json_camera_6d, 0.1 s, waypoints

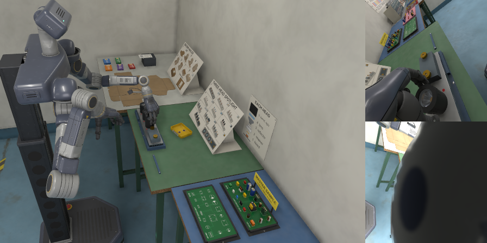R -317 32 1204, -6 81 58, 42 -50 76, 96, tips 15 -12 123, 21 106 124, 4 106 125, -13 107 122, -28 104 102. L -202 -13 1770, -7 81 58, -50 -53 68, 65, tips 15 -7 124, 24 -87 125, 7 -87 125, -10 -41 63, -21 -39 58. Base. Camera 1106, 7 -82 -57
{"right": {"position": [-0.317, 0.032, 1.204], "rotation": [-0.907, -0.288, 0.306, 0.415, -0.505, 0.757], "gripper": 0.096, "thumb": [0.015, -0.012, 0.123], "index": [0.021, 0.106, 0.124], "middle": [0.004, 0.106, 0.125], "ring": [-0.013, 0.107, 0.122], "little": [-0.028, 0.104, 0.102]}, "left": {"position": [-0.202, -0.013, 1.770], "rotation": [-0.861, 0.246, -0.446, -0.505, -0.530, 0.682], "gripper": 0.065, "thumb": [0.015, -0.007, 0.124], "index": [0.024, -0.087, 0.125], "middle": [0.007, -0.087, 0.125], "ring": [-0.010, -0.041, 0.063], "little": [-0.021, -0.039, 0.058]}, "base": [0.000, 0.000, 0.000]}

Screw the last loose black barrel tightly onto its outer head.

{"right": {"position": [-0.316, 0.033, 1.204], "rotation": [-0.905, -0.292, 0.310, 0.421, -0.506, 0.753], "gripper": 0.096, "thumb": [0.015, -0.012, 0.123], "index": [0.021, 0.106, 0.124], "middle": [0.004, 0.106, 0.125], "ring": [-0.013, 0.107, 0.122], "little": [-0.028, 0.104, 0.102]}, "left": {"position": [-0.202, -0.013, 1.770], "rotation": [-0.363, 0.517, -0.776, -0.929, -0.263, 0.259], "gripper": 0.065, "thumb": [0.015, -0.007, 0.124], "index": [0.024, -0.086, 0.125], "middle": [0.007, -0.087, 0.125], "ring": [-0.010, -0.041, 0.066], "little": [-0.021, -0.039, 0.059]}, "base": [0.000, 0.000, 0.001]}
